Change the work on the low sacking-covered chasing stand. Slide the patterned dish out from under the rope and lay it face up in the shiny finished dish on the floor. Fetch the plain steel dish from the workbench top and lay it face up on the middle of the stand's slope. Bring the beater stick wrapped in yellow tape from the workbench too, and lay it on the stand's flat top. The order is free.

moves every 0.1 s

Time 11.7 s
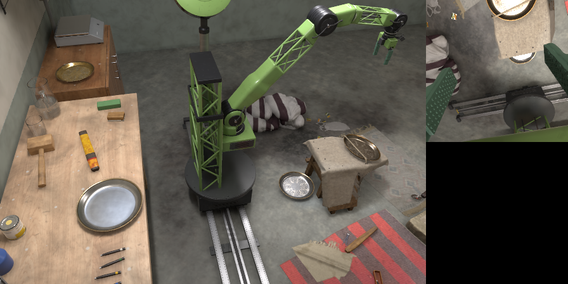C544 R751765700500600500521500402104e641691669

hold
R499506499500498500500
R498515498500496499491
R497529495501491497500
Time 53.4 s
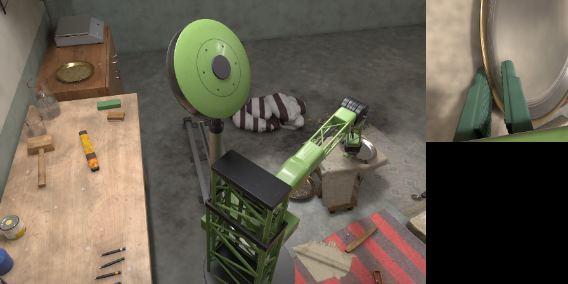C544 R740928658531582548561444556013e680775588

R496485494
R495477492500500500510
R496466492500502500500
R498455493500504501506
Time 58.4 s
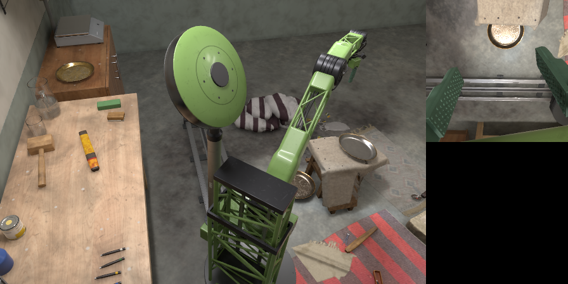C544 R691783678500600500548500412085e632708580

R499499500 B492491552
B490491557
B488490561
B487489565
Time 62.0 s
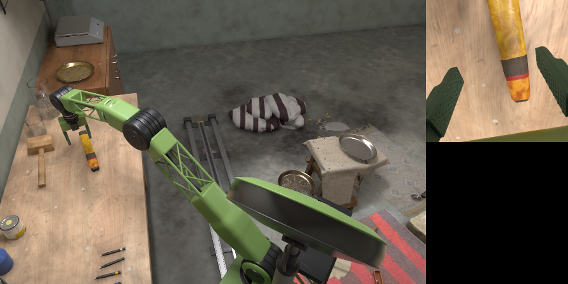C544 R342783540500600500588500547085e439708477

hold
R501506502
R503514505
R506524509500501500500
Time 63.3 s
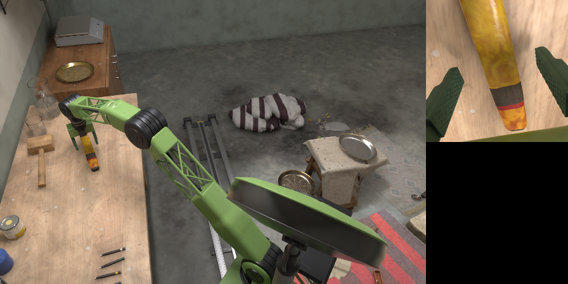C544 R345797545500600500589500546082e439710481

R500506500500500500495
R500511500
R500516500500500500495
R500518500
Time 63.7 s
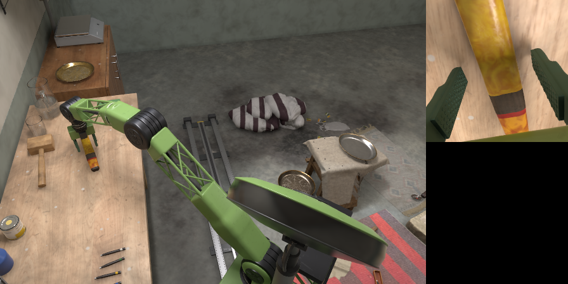C544 R345802545500600500589500546072e438711482

R500516500
R500512500
R500507500
R500503500
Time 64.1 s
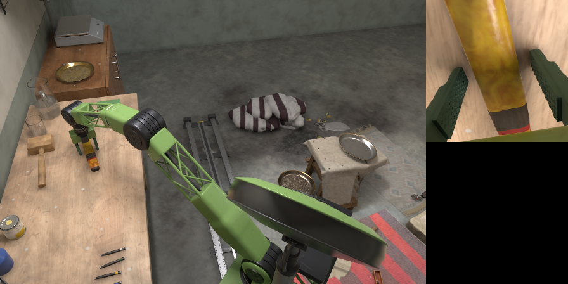C544 R345807545500600500589500546072e437713482

R500500500500500500497
R500500500500500500460
R500500500500500500460
R500500500500500500460
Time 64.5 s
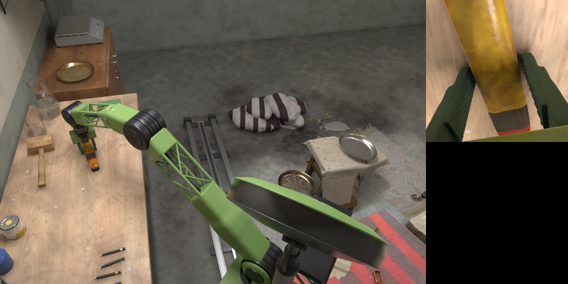C544 R345807545500600500589500546047e437713482

R500500500500500500460
R500500500500500500490
R500500500500500500490
R500499500500500500490
R500496500
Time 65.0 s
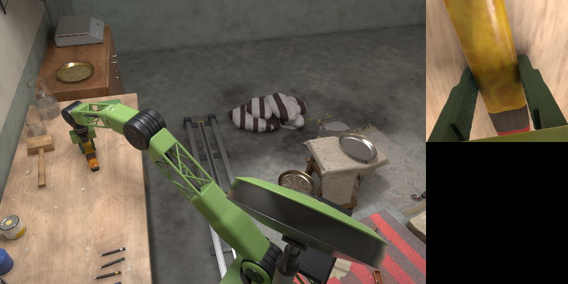C544 R345807545500600500589500546044e437713482

R500490500
R500477500
R499466500
R500457500
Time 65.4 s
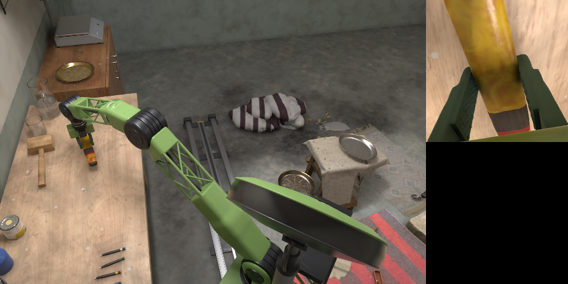C544 R345796545500600500589500546044e439711481

R500456500
R500464500
R500477500
R500489500
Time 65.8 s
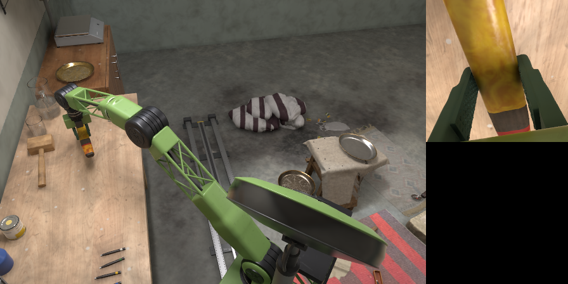C544 R345783545500600500589500546044e440708480

hold
hold
hold
hold
B500500496
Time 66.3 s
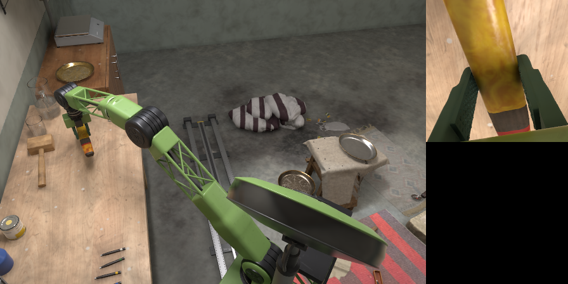C544 R345782545500600500589500546044e440708480

B501499490
B502499484
B502498477
B502497470
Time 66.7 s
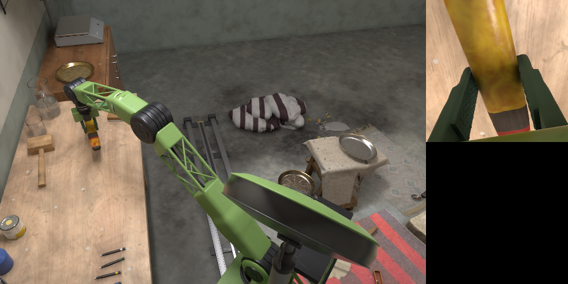C544 R354782558500600500591499541044e444708486

B504497463
B504497458
B504496452
B506496447
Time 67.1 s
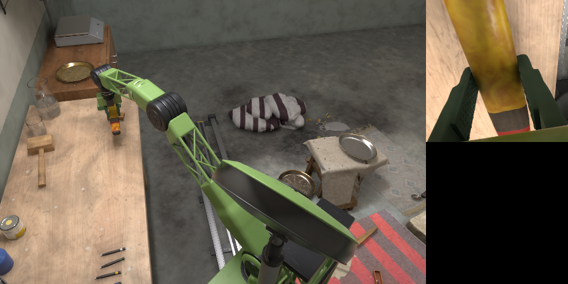C544 R377782588500600500596500528044e456708503

B507496442
B507495437
B508495432
B509495429
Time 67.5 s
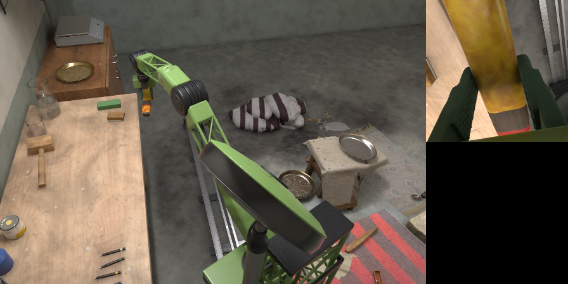C544 R417782625500600500600500508044e477708525

B510496426
B511496423
B512496420
B513497418
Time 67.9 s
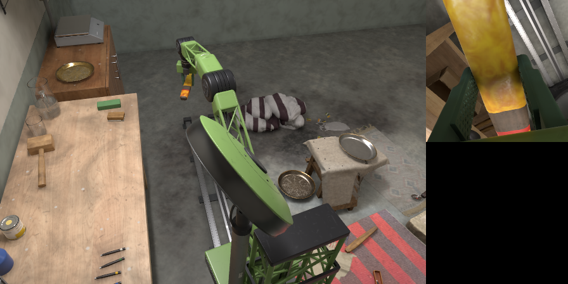C544 R473782658500600500599500484044e507708547

R499499499 B513498418
B513499417
B513499417
B513500418
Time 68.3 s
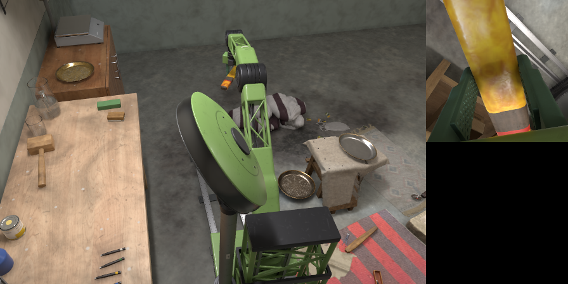C544 R537782678500600500592500460044e542708562

B512501419
B512502420
B511502422
B511502426
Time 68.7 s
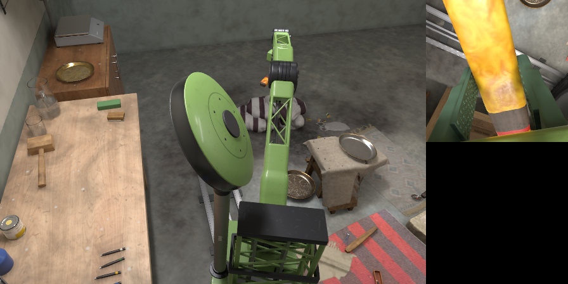C544 R600782680500600500579500439044e578708567

B510504429
B509504432
B508503436
B507504441
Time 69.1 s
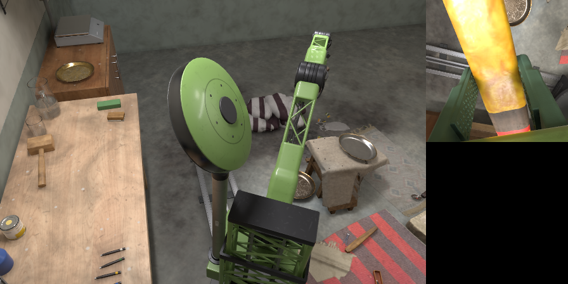C544 R652782670500600500565500424044e607708564

B506504447
B505503452
B504503458
B504503464
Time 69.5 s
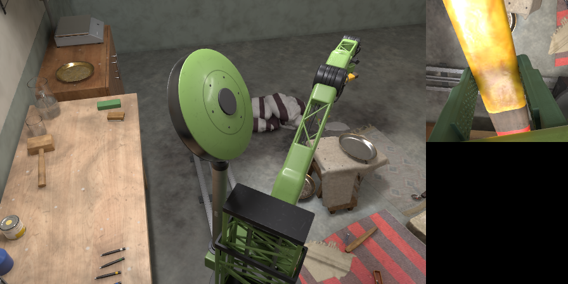C544 R685782657500600500553500415044e627708557

B503502470
B502502476
B501501483
B501501490
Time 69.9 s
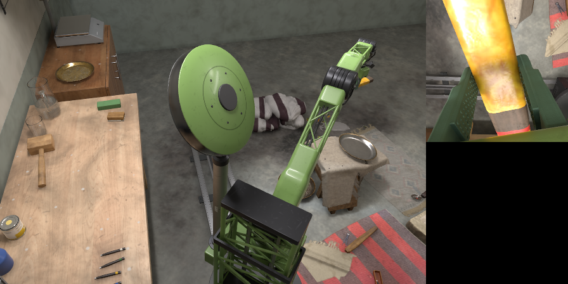C544 R699782649500600500548500412044e636708553

hold
hold
hold
hold
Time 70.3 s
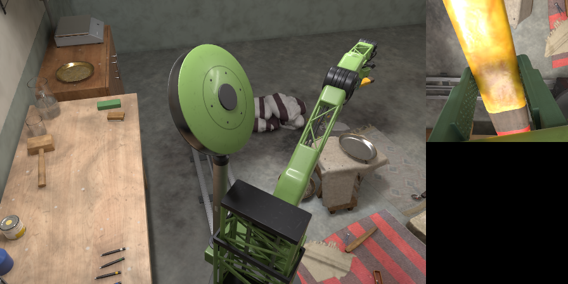C544 R700782649500600500548500412044e637708553

R500508501500497500500
R501520502500494500500
R502537504500489500500
R502549505500485500500
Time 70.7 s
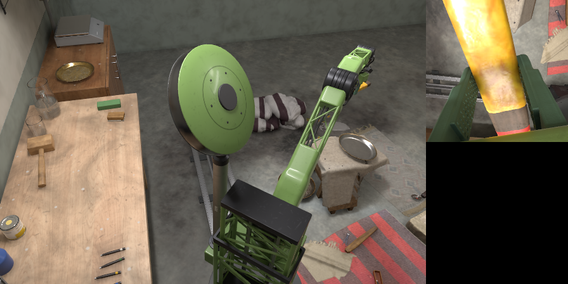C544 R700794650500600500559500419044e638710554

R502557506500483500500
R502560505500482500500
R502560505500482500500
R502561506500482500500
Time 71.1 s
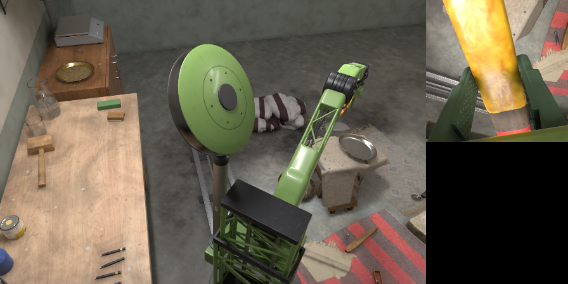C544 R701821653500600499578500438044e641719560

R502561506500481500500
R502561506500481500500
R502561506500482500500
R502560506500482500500
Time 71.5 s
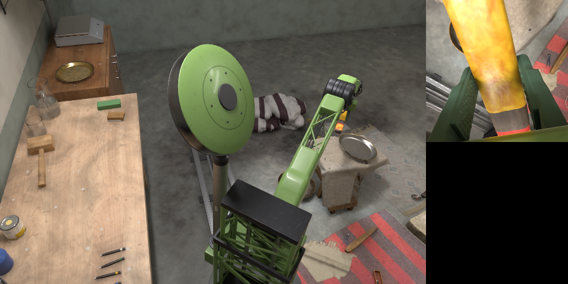C544 R702849655500600499593500463044e646733568

R502560505500482500500
R502561505500482500500
R502561506500482500500
R502561506500482500500
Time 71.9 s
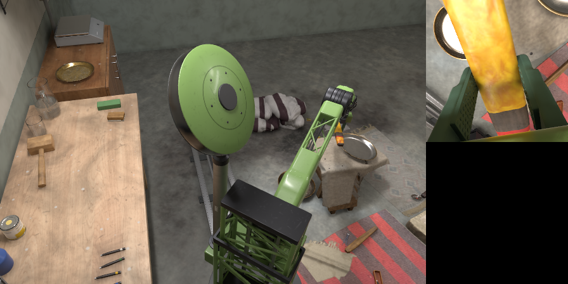C544 R703876658500600499600500491044e650750575

R503560505501482500500
R503559505501482500500
R502557505500484500500
R501553504500488500500
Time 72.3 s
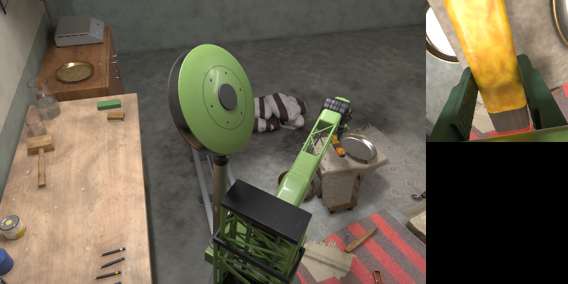C544 R704903660500600499599500517044e654769581

R501546502500493500500
R500540501
R500534500
R500529499
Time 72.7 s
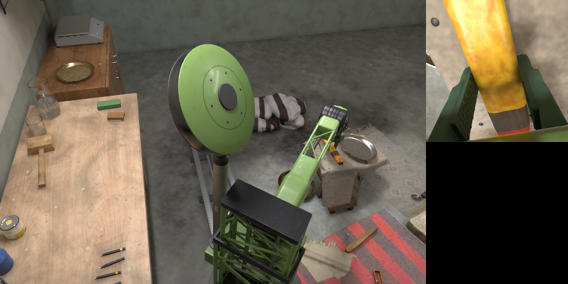C544 R704920660500600499598500521044e655784584

R500521500
R500515500
R500507500
R500504500
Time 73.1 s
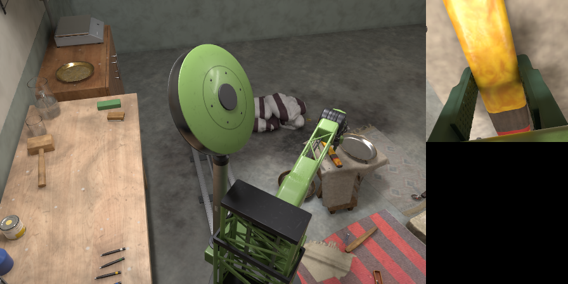C544 R704926660500600499598500520044e656790585

hold
R500500500500499500500
hold
hold
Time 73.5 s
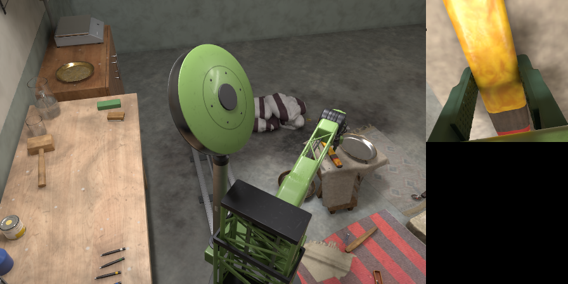C544 R704927660500600499598500521044e656790585

R500500500500500500516
hold
hold
hold
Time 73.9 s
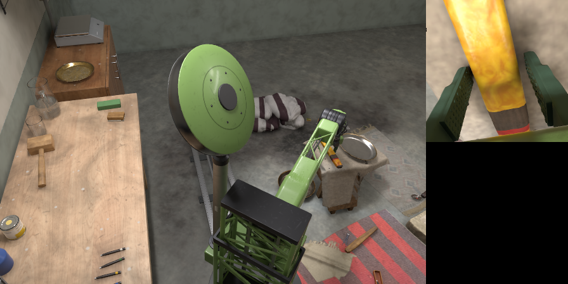C544 R704927660500600499598500521060e656791585

hold
R500497500
R500493500
R500483501
R499473501500500500506
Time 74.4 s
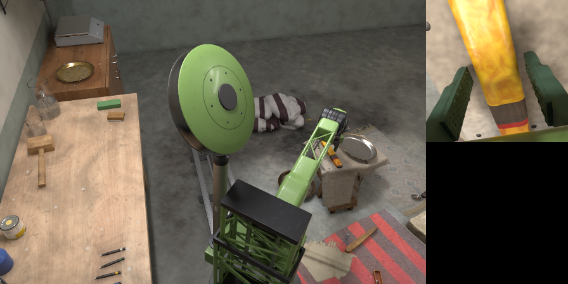C544 R704923661500600499598500521060e656788585

R499462501
R500456500500500500509
R500454500
R500456500
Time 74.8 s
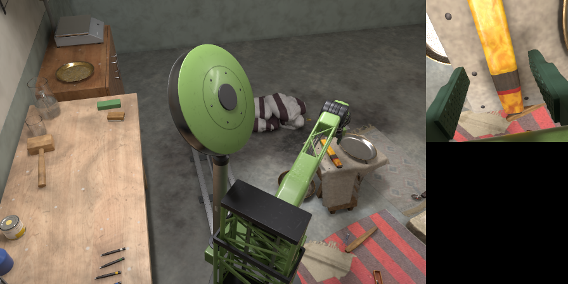C544 R704905661500600500598500521069e654773582

R500466500
R500478500
R500490500
hold
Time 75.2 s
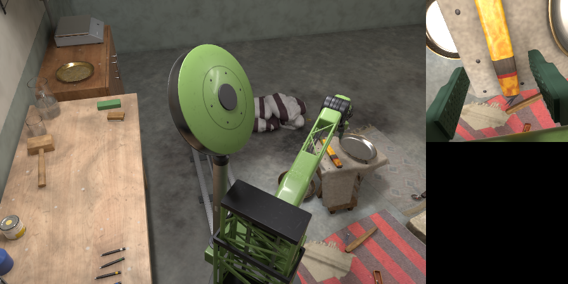C544 R704894661500600500598500521069e653766580

hold
hold
hold
hold
